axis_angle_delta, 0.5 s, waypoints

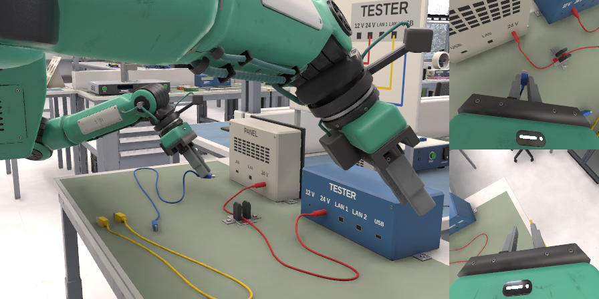R 497 -464 206, 59 -16 -79, -27 -96 -1, 28. L 502 208 75, 51 -33 -80, -54 -84 0, 15. Base. Camera 108 -863 368, 38 90 -21, 92 -39 0

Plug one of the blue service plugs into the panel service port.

right position: 0.0 0.0 0.0
left position: 6.3 9.2 -1.1; rotation: 0.01 -0.01 1.00 35.2; gripper: 0.0
base: 0.0 0.0 0.0
